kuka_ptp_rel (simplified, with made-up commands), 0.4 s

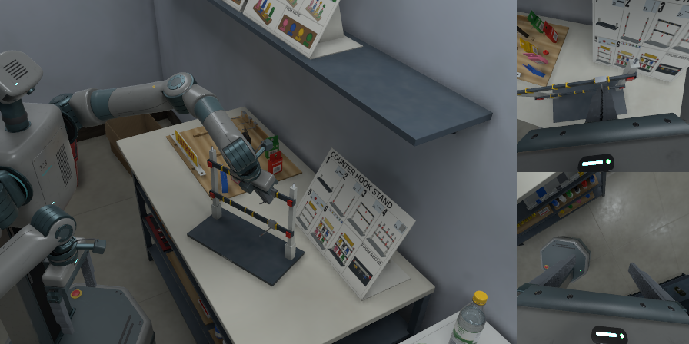R joints 102 83 -77 138 -70 105 -123, 353 -409 1014, 0 0 -100, 0 -100 0, 128. L joints 108 -1 -109 60 -91 95 -64, 758 38 1015, 25 41 -88, 86 -52 0, 2. Torso joints 635. Base. Camera 876 -1140 1999, -10 80 -60, 99 12 0

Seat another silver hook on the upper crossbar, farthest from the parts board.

L: PTP_REL {A1 0.00, A2 0.29, A3 0.19, A4 0.27, A5 0.06, A6 -0.21, A7 0.12}
L: GRIP(19.4)
